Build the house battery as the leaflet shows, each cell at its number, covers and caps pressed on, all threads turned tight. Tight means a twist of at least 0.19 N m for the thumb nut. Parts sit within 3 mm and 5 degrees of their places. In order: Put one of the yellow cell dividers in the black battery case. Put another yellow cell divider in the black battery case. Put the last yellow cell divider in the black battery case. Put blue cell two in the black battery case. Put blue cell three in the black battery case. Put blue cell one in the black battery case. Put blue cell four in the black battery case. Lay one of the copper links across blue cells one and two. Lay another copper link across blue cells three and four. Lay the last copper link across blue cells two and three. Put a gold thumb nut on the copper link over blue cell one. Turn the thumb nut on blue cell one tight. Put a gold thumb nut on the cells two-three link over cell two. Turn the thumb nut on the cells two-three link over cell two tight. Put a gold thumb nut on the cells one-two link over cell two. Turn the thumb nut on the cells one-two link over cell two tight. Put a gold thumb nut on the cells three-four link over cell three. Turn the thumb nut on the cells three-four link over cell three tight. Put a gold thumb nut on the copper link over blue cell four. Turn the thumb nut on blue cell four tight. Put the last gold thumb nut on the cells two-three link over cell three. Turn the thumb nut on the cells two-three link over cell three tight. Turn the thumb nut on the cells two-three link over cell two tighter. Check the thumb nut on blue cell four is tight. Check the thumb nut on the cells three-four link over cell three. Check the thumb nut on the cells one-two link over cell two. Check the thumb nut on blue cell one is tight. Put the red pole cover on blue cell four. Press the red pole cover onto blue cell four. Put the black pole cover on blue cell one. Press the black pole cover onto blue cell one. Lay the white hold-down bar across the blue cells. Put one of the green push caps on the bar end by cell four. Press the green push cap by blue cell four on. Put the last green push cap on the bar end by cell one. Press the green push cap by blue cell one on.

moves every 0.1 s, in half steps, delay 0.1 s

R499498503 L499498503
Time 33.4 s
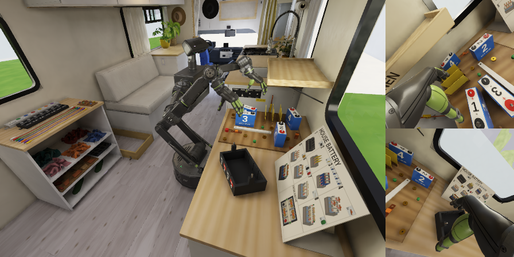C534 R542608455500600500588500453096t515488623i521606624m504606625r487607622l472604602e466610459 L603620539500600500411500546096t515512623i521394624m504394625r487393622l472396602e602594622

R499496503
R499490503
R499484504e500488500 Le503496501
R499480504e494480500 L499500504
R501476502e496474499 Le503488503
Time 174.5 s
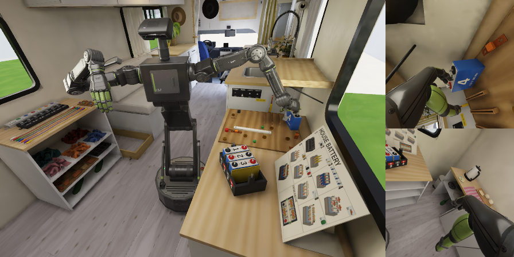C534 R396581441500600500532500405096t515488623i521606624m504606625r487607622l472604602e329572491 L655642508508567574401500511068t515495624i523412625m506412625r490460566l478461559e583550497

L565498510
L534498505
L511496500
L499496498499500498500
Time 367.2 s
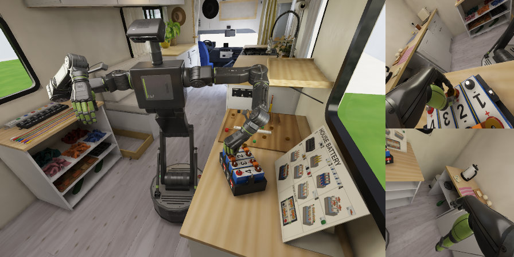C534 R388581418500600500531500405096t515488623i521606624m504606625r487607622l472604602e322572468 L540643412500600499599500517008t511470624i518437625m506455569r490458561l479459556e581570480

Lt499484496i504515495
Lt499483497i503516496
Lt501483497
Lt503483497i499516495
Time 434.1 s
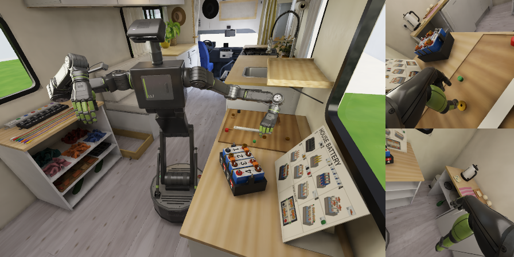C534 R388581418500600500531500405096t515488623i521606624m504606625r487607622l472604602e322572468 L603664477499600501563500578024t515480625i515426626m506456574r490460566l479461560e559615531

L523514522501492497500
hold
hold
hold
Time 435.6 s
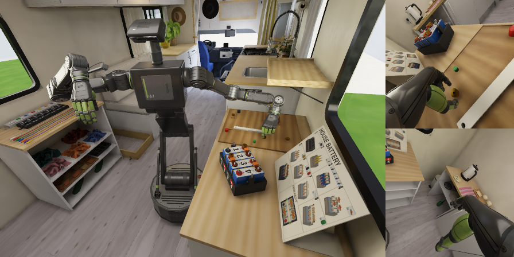C534 R388581418500600500531500405096t515488623i521606624m504606625r487607622l472604602e322572468 L606668480500600501560499580024t515480625i515426626m506456574r490460566l479461560e559615530

L497508499
L499504498
L500500500
hold
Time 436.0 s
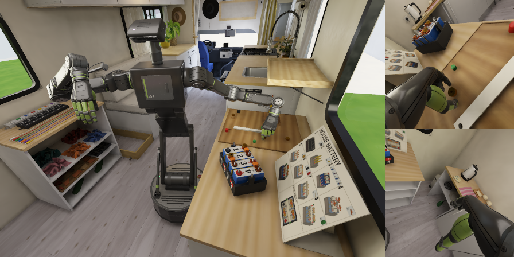C534 R388581418500600500531500405096t515488623i521606624m504606625r487607622l472604602e322572468 L606671480500600501560499580024t515480625i515426626m506456574r490460566l479461560e559616529

hold
Lt500493500i499507500
hold
Lt500493499i500508499
Lt500494499i501508499
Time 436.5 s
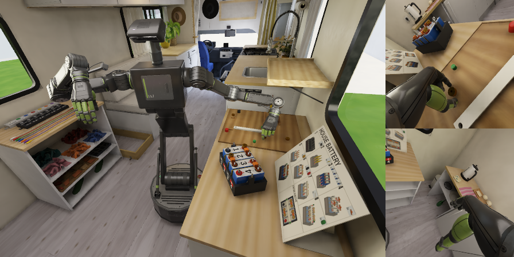C534 R388581418500600500531500405096t515488623i521606624m504606625r487607622l472604602e322572468 L606671480500600501560499580015t515474625i515432626m506457574r490460566l479461560e559616529

Lt500495500i501507500
Lt500497500
Li500503499
Lt501493498i501508497m500500498r500500498l500499498
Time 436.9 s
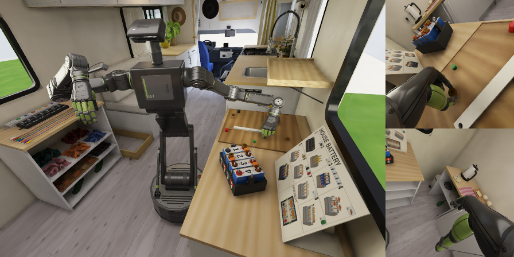C534 R388581418500600500531500405096t515488623i521606624m504606625r487607622l472604602e322572468 L606671480500600501560499580010t515471625i515436626m506457574r490460566l479461560e559616529

Lt502487496i502513495m500500497r500500497l501500497
Ll501500497
Lt501485496i502514496m500500497r500500497l501500497
Lm500500497r500500497
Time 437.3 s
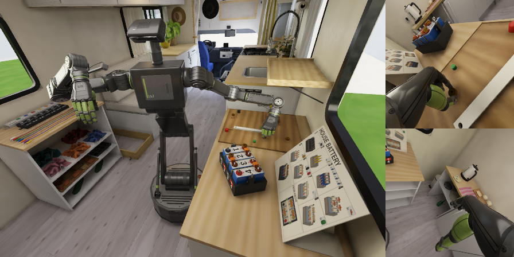C534 R388581418500600500531500405096t515488623i521606624m504606625r487607622l472604602e322572468 L606671480500600501560499580009t516471624i516438625m506456571r490460563l479461557e559616529

Lm500500497l500500498
Lm500500497r500499497l500500498
hold
L497484497m500500497r500499497l500499498
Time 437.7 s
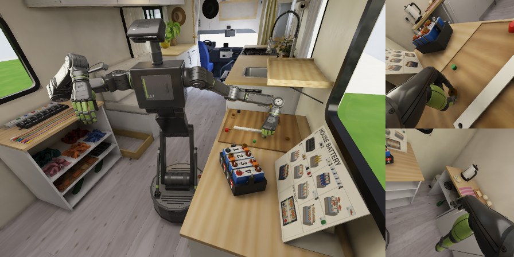C534 R388581418500600500531500405096t515488623i521606624m504606625r487607622l472604602e322572468 L606671480500600501560499580009t515470624i516437626m506456567r490459560l479460554e559616529

L494460496e502484512
L476452481m500500497r500499498l500499498
L446464458
L431474444
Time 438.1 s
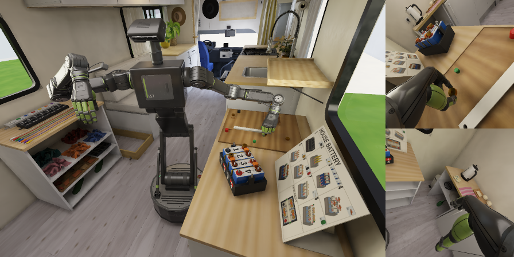C534 R389580418500600500531500405096t515488623i521606624m504606625r487607622l472604602e322572468 L603664477500600501560499580009t515470624i516437626m506456564r490458557l478459552e558615532

L427470439m500499499r500499499l500499499
L441452449499502503500
L464426466499504503500
L475420466500512500500
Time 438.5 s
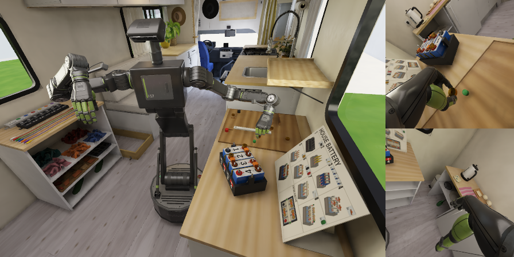C534 R388581418500600500531500405096t515488623i521606624m504606625r487607622l472604602e322572468 L590655465500600501561499579009t515470624i516437626m506455563r490458556l478458551e557616532

L466438448500524500500
L458458432500532500500
L456470425500534500500
L453476423499534503500
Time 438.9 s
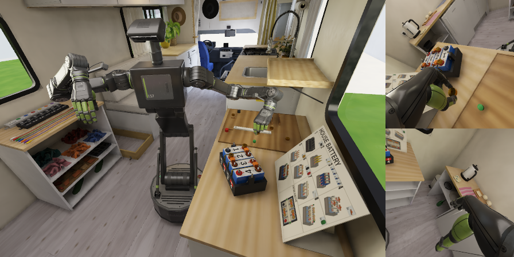C534 R388581418500600500531500405096t515488623i521606624m504606625r487607622l472604602e322572468 L584644455501600501572499569009t515470624i516437626m506455563r490457556l478458551e563613526

L453478423498534501500e541470436
L454478425498534501500
L454478427500534500500
L454478425500534500500
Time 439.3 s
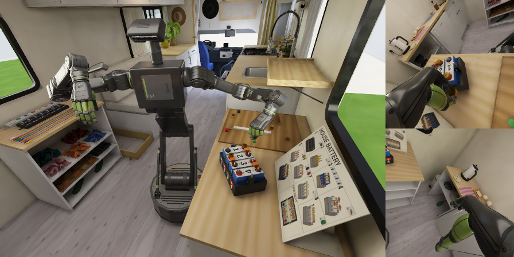C534 R388581418500600500531500405096t515488623i521606624m504606625r487607622l472604602e322572468 L574639437500600501588500548009t515470624i516437626m506455563r490457556l478458551e572607512

L453478423498534501500
L458478430498532501500
L465482445498526501500
L476486464498518501500
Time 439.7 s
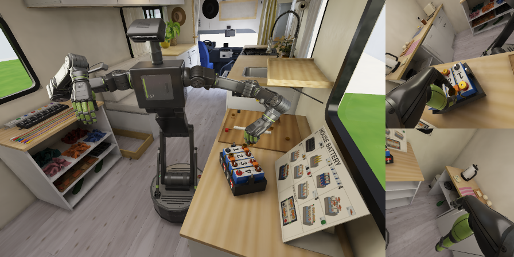C534 R388581417500600500531500405096t515488623i521606624m504606625r487607622l472604602e322572468 L564635419500600501598499522009t515470624i516437626m506455563r490457556l478458551e580590491

L489492487
hold
hold
hold
